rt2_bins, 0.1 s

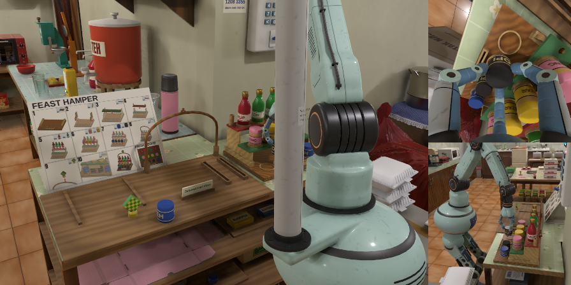R 379 -226 119, 0 0 -100, 100 -3 0, 42, tips 0 -30 147, 25 15 146, -25 14 146. Base. Camera -491 666 634, 75 -52 -40, -56 -83 3

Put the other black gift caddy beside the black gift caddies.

0 129 124 121 128 128 128 205 128 128 128 128 128 128 128 128 128 128 128 128
